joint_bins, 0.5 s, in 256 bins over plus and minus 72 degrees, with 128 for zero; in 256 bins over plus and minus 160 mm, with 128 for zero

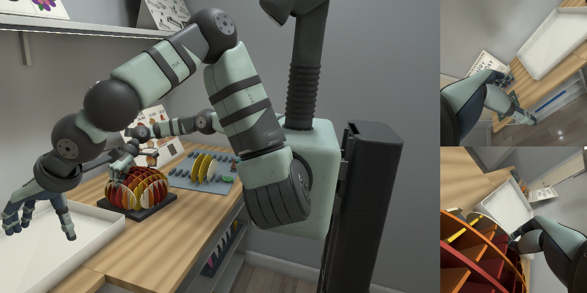R joints 93 16 7 28 -56 -44 -47, 654 -179 110, 15 9 -98, 23 97 13, 0, tips 13 34 104, 14 45 106, 5 38 53, -8 37 47. L joints 154 -13 -58 122 -55 -10 -15, 440 350 298, 0 0 -100, -100 0 0, 81, tips 13 10 103, 18 -89 104, 3 -89 105, -11 -90 102. Torso joints 730. Base. Camera 49 712 607, 24 -92 -31, -96 -27 4

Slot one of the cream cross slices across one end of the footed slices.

128 128 128 128 128 129 128 0 126 122 130 127 135 130 128 128 128 128 128 128 128 128 128 128 128 128 128 255 128 128 128 128 128 128 128 128 128 128 128 128 128 128 128 128
